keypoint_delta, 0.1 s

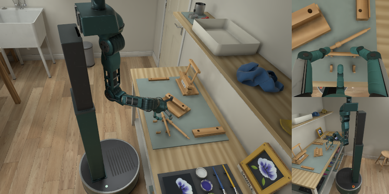R 189 929 877, 50 86 9, -24 23 -94, 61, tips 0 -39 152, 34 19 153, -34 20 152. Base. Camera 1035, 4 66 75, 100 -6 0

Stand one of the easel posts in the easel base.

R507521490483513502474510494t500500500i500500500m500500500 B500500500
